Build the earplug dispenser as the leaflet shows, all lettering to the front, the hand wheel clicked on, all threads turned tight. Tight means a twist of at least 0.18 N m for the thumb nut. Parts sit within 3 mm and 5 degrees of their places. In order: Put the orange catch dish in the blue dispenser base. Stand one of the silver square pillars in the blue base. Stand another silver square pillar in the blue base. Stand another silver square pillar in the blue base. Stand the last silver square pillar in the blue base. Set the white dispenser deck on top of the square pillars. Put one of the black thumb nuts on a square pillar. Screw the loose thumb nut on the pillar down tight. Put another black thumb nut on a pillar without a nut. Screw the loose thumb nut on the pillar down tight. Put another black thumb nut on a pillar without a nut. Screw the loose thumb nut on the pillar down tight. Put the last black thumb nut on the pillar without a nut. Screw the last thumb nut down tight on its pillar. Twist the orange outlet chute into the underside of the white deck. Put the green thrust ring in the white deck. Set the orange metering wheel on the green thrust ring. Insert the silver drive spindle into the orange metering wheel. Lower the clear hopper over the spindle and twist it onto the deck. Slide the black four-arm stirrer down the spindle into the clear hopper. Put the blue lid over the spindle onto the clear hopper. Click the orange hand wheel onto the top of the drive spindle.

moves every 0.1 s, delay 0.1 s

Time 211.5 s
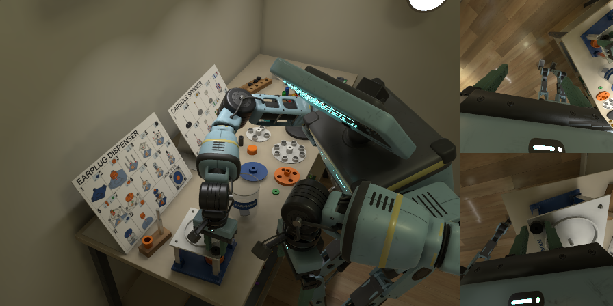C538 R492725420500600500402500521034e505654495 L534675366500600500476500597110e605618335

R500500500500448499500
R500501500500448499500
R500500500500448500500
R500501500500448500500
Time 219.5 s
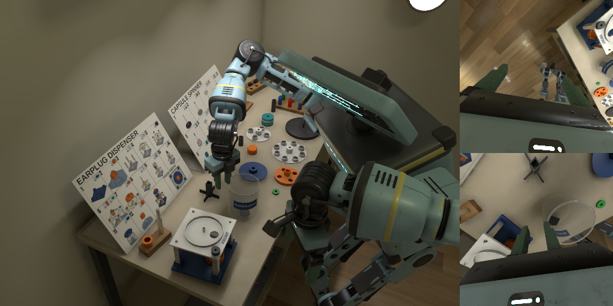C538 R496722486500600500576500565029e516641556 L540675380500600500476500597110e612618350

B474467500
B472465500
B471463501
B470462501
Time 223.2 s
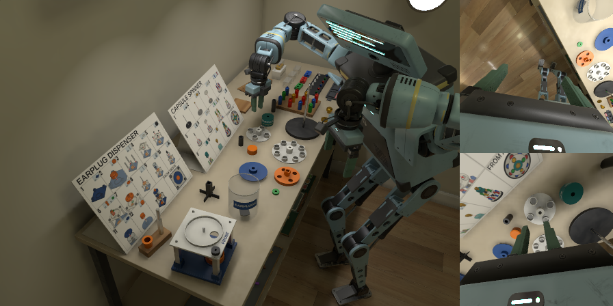C538 R529726613500600499570501571029e574662677 L576675460500600500476500597110e648618429

R497504554500498500500
R497504554500498500500
R497504555501498500500
R498505554501498500500
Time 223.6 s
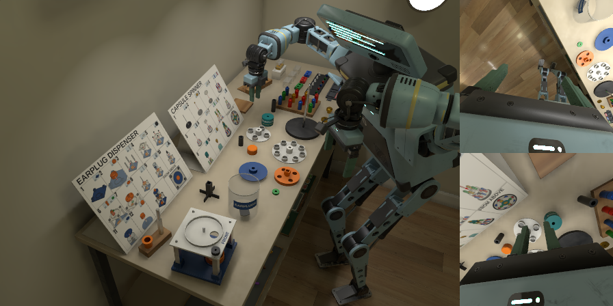C538 R527728637500600499568500573029e588670687 L576675460500600500476500597110e648618429

R498505554500498500500
R498504554500498500500
R497503554501497500500
R497504554501497500500
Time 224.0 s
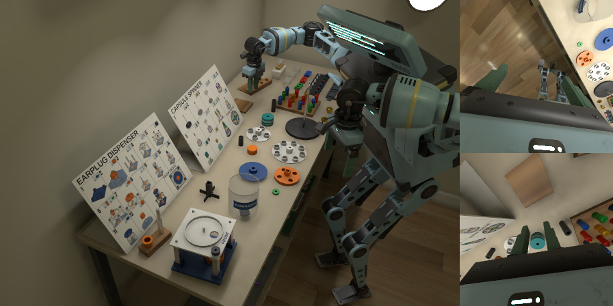C538 R526729660500600499566500575029e598675691 L576675460500600500476500597110e648618429

R497504554500498500500
R497504554500498500500
R497504554501498500500
R497504554501498500500
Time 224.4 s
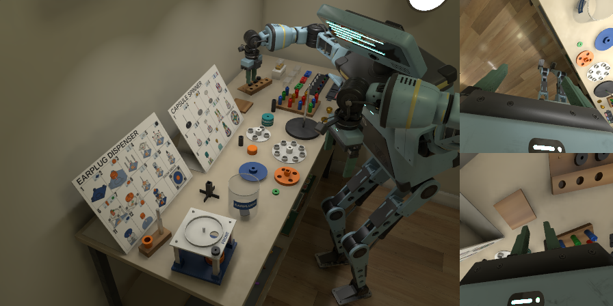C538 R525731684500600499563500578029e601677692 L576675460500600500476500597110e648618429

R497504554501498501500
R497508552500497501500
R497515548
R497526537501498500500
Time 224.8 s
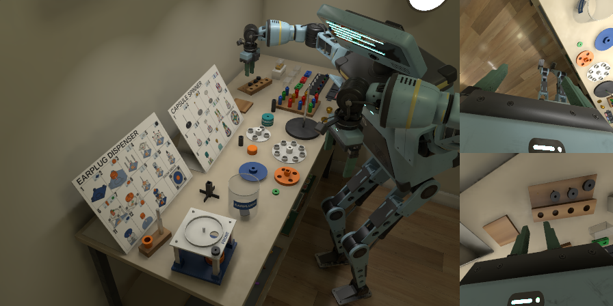C538 R524733704500600499560501580029e600676691 L576675460500600500476500597110e648617429

R498534526
R498530517
R498520510
R499510504
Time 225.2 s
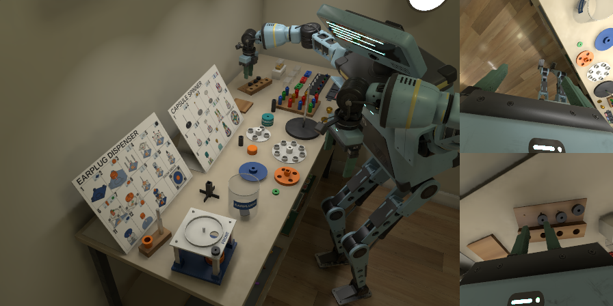C538 R523745717500600500559500581029e593676689 L576675460500600500476500597110e648618429

hold
hold
R500500500
R500501500
R504504501
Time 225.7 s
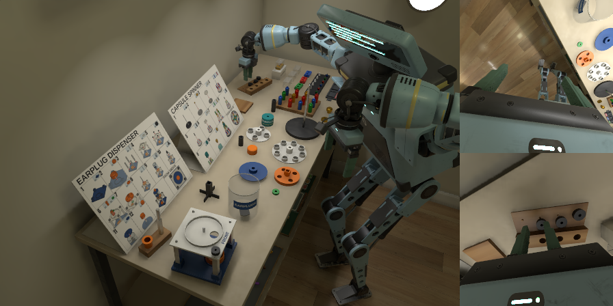C538 R523748718500600500559500581029e592676689 L576675460500600500476500597110e648617429

R508509501
R509514501
R508516501
R505515501
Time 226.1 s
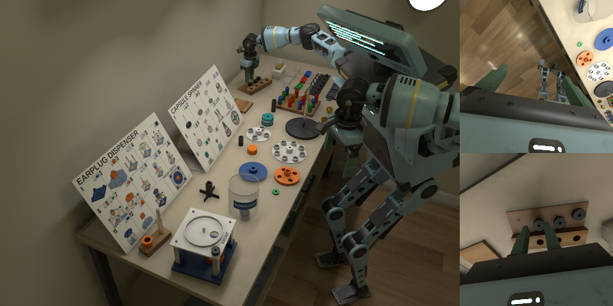C538 R526753718500600500559500581029e594677689 L576675460500600500476500597110e648617429

R501511500
hold
R500501500
hold
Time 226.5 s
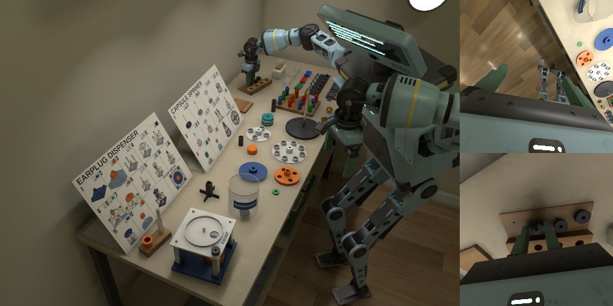C538 R526756718500600500559500581029e594677689 L576675460500600500476500597110e648617429

R500500500500500500485
hold
hold
hold
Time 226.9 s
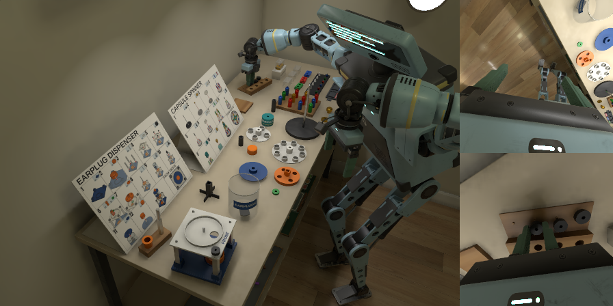C538 R526756718500600500559500581025e593677689 L576675460500600500476500597110e648617429

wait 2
R500489500
R500476500500499500500
R499462495500497500500
R499453490500495500500
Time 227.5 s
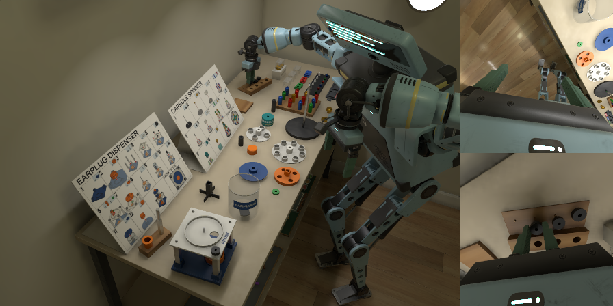C538 R526751718500600500559500581025e595677690 L576675460500600500476500597110e648617429

R498454481500490500500
R497461473500485500500
R495476467500482499500
R496489466499481499500
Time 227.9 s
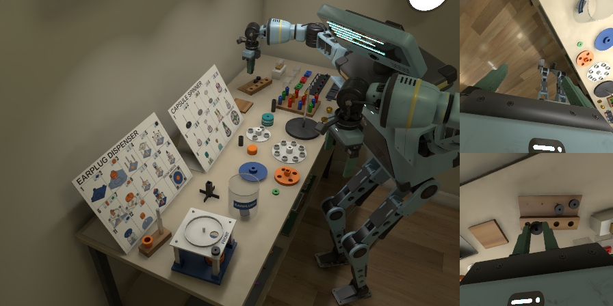C538 R525731709499600501543500590025e601676692 L576675460500600500476500597110e648617429

R496497465499481499500
R496498465499481500500
R496498465499481500500
R496497466500481500500
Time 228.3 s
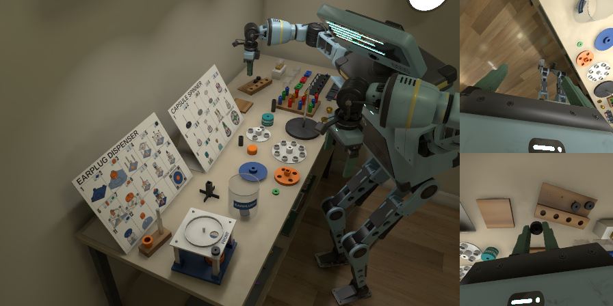C538 R524729696500600500520500598025e601676692 L576675460500600500476500597110e648617429

R495497466500481500500
R496498466499481500500
R496498466499481500500
R496497466500481500500
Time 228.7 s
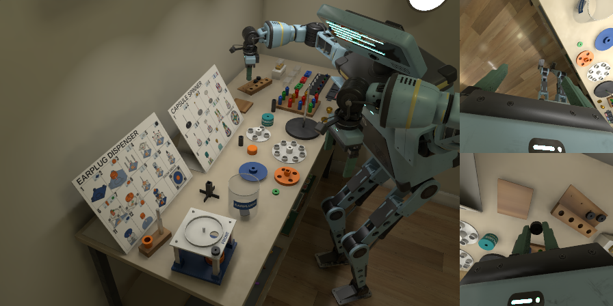C538 R522728681500600500491500600025e599675691 L576675460500600500476500597110e648617429

R496497466500481500500
R496498466499481500500
R496498465499482499500
R496498465500481499500e485493494 Le501500500
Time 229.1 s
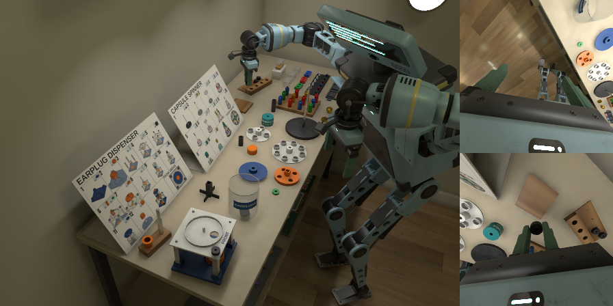C538 R521727664499600500460500592025e593674689 L576675460500600500476500597110e648617429

R495497466500481500500
R495496465499481501500
R497498465499481500500
R496498466500481500500
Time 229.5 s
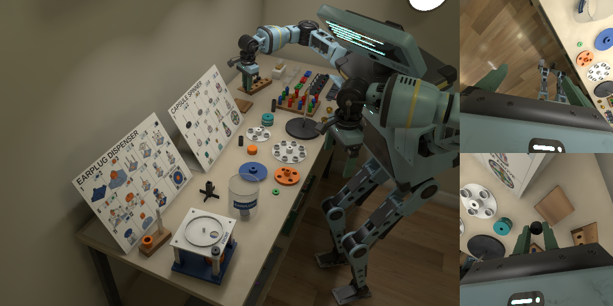C538 R519726649500600500436500577025e586671686 L576675460500600500476500597110e648617429

R496498466500481500500
R496497466500481500500
R496497466499481500500e481492488
R496497466499481500500e480491487
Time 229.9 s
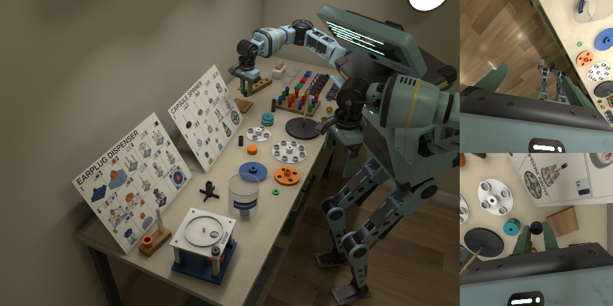C538 R518725634500600500416500555025e578668681 L576675460500600500476500597110e648617429

R495497466500482500500e480492483
R496498466500482500500e479493482
R496498466500481500500e480494483
R496497466499481500500e480493481
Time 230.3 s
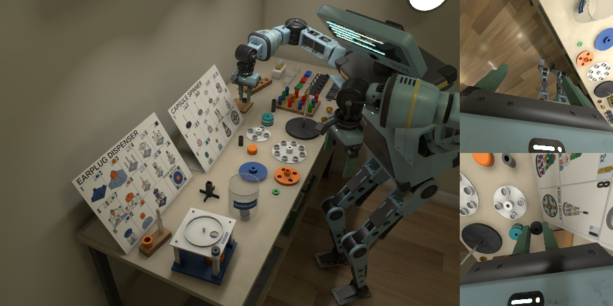C538 R516724621500600500406500533025e571666675 L576676460500600500476500597110e648617429

R496497466499481500500
R496497466500481500500
R496498466500481500500
R495497466500481500500
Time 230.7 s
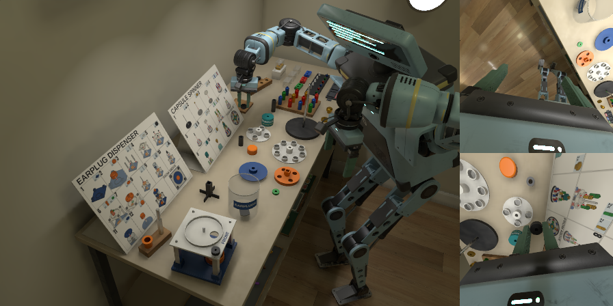C538 R514723605500600500400500501025e561663664 L576675460500600500476500597110e648617429

R496498466500482500500
R496498466499482500500
R496497466499481500500e484495475
R496497466500481500500e485494473
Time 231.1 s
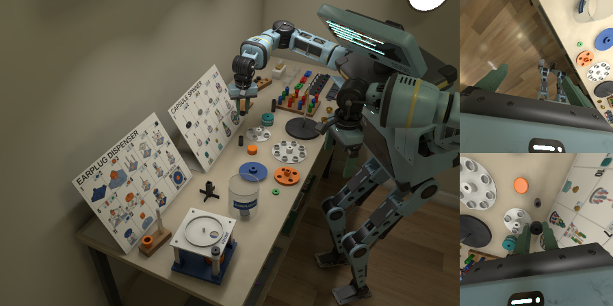C538 R513722592500600500403500477025e555662656 L576675460500600500476500597110e648617429

R496497466500481501500e486495472
R496497466499481501500
R496497466499481500500
R496498466500481500500
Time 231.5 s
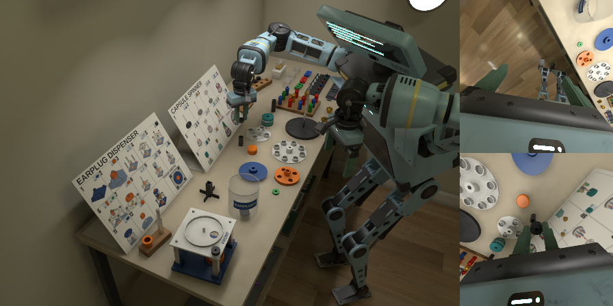C538 R511720575500600499415500447025e548660641 L576675460500600500476500597110e648618429

R496498465500481500500
R496498465500482500500
R496498466500482500500
R496497466500481500500
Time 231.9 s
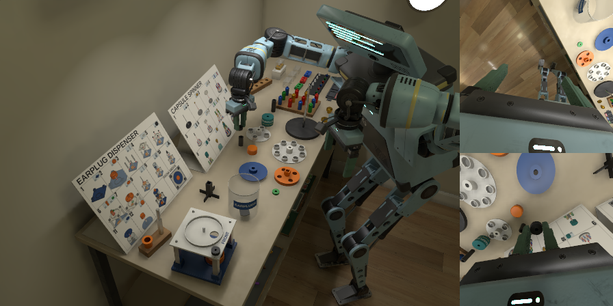C538 R510719560501600500433500425025e544660627 L576675460500600500476500597110e648618429

R496497466500481500500
R496498466500481501500
R496498468499482501500
R496497471499484500500
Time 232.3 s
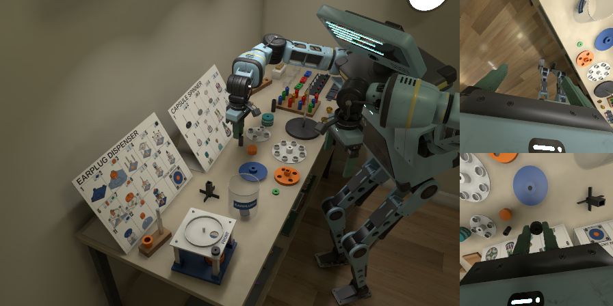C538 R508718547500600500454500411025e542661616 L576675460500600500476500597110e648618429

R497498478500488500500
R499499486500492500500
R500500493
R500500498500499500500
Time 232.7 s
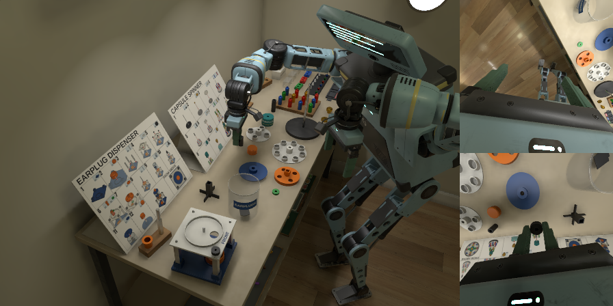C538 R507717537501600500472500404025e542662606 L576675460500600500476500597110e648618429

hold
hold
hold
B502502500
B505506500
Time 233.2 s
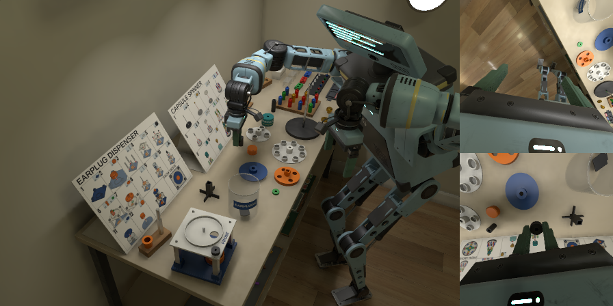C538 R507717537501600500473500404025e542662605 L576675460500600500476500597110e648618429

B508510500
B511514500
B514518500
B518521500
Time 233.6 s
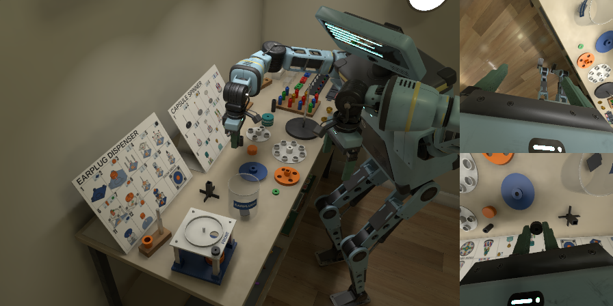C538 R505717532500600500473500404025e540662601 L574675455500600500476500597110e646618425

B521524501
B523527501
B524530500
B526533500
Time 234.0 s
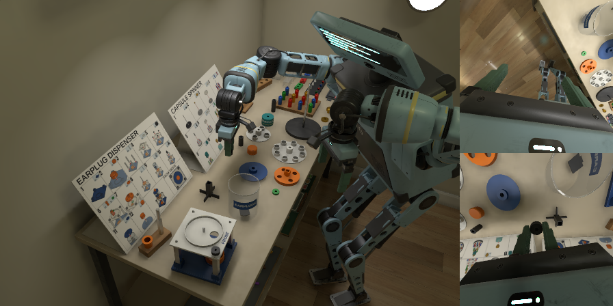C538 R498718518501600500473500404025e532662585 L567675441500600500476500597110e638618409

B528535500
B530536500
B531537500
B532538501
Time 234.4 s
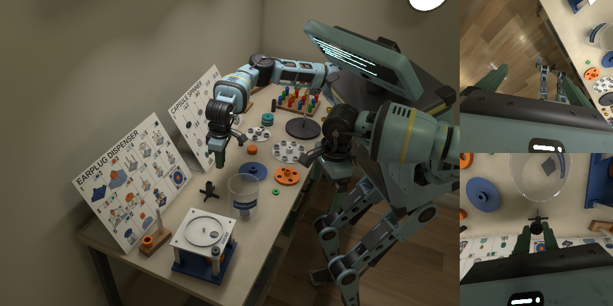C538 R490717500500600500473500404025e524662567 L559675423500600500476500597110e630618391

B532539501
B532539501
B531538500
B530537500
